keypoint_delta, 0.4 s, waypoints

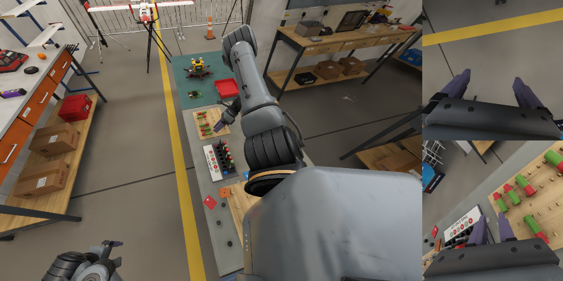R 30 645 532, -62 74 -28, 4 38 92, 27. L -375 696 -71, 0 100 0, -8 0 -100, 94. Base. Head -85 55. Camera 716, 0 82 57, 100 0 0

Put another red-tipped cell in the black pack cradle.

R493511507500510518471475522 L500500500 B500500500 E500500
